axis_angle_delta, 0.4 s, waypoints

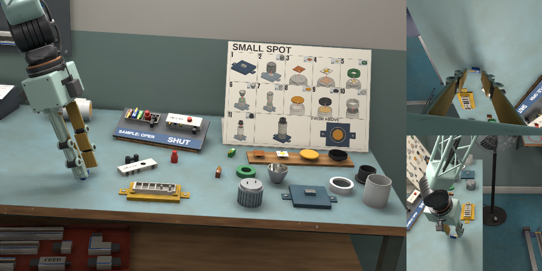R 330 702 42, 34 -8 -94, 22 97 0, 48. Camera 612 -471 688, 0 91 -42, 100 2 6

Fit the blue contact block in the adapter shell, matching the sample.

position: 0.0 0.0 -0.3; rotation: 0.64 0.75 0.18 0.5
